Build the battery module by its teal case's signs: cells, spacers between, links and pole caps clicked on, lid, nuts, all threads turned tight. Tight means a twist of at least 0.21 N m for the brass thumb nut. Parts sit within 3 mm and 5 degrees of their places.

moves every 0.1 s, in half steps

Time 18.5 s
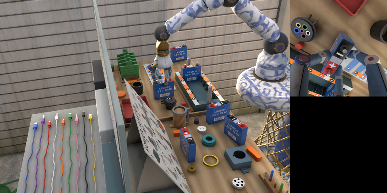C533 R510686572500600500469500595039t500471647i523514647m477514647e582589581

Rm505497500
Rm505496500
Rm506496499
Rm506495499
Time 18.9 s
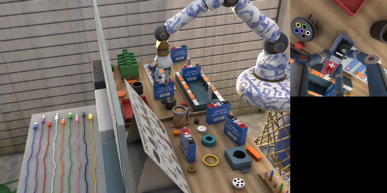C533 R510686572500600500469500595036t500470647i524514647m482512648e582589581

Rm506495499
Rm506495499
Rm506495499
Rm507495499
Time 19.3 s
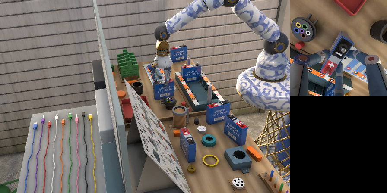C533 R510686572500600500469500595035t500469647i524514647m485511648e582589581

Rm507494499
Rm507494499
Rm508493498
Rm508493498
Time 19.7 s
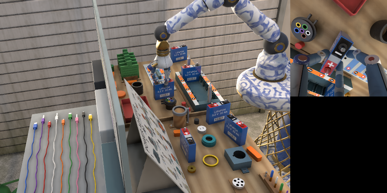C533 R510686572500600500469500595032t500469647i524514647m489509649e582589581

Rt500507498i494496498m510492494
Rt500518494i481488491m521485484
Rt500528488i470482482m531479472
R500496500t500529485i472484480m531477469
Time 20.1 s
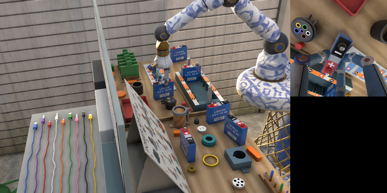C533 R510687572500600500469500595018t500470647i511508642m500508644e582589580

R500480500t500531484i481486486m524477475
R504458502i479486484m522477477
R517434511500502500500t500530485m521476477
R537416524500504500500t500530486
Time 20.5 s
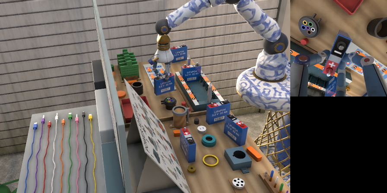C533 R512677573500600500470500595018t500471646i511508642m501509644e585586581

R566426541498506499500
R591450554496506498500m520475477
R606478561496506498500
R609496563498508499500
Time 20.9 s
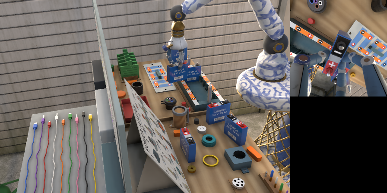C533 R531669585500600498474502597018t500471646i511508642m501509644e602574585

R604510561499508497500t500530485m519474477
R593516555497506496500
R571514541497504496500
R547508527499504497500m518473478
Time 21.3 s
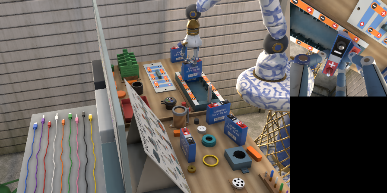C533 R549673594501600496478504598018t500471646i511508642m501509644e616568587

R522502514
hold
hold
Rm517472478
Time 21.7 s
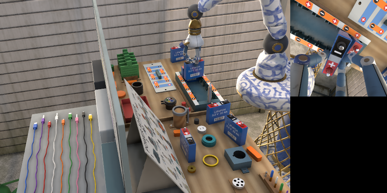C533 R550673596502600497479504598018t500471646i511508642m501508644e617568588

hold
R502500501500504500500
R503502499499506502500
R503502499497508501500t501531484m516471478
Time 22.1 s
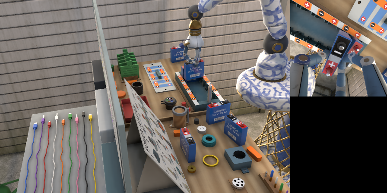C533 R550674595501600496482504598018t500471646i511508642m500508644e617568588

R502500501498508499500
R502500501498508499500
R503500499499508502500t501531484m515471479
R503502499499508502500
